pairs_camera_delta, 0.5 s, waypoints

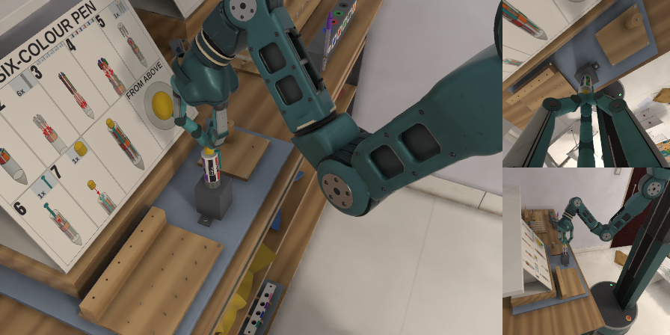R -68 -49 835, 0 71 70, 100 -2 3, 0, tips 0 -7 152, 6 3 153, -7 4 153. Base. Camera 760, 0 -69 -73

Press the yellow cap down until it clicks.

position x=-1 y=-5 z=-7 rotation rx=+1.6 ry=+1.1 rz=+1.1 grip=+29 thumb thumb_x=+0 thumb_y=-15 thumb_z=+0 index index_x=+13 index_y=+8 index_z=-1 middle middle_x=-13 middle_y=+7 middle_z=-1 | base forward=+0 left=+0 turn_left=+0.0
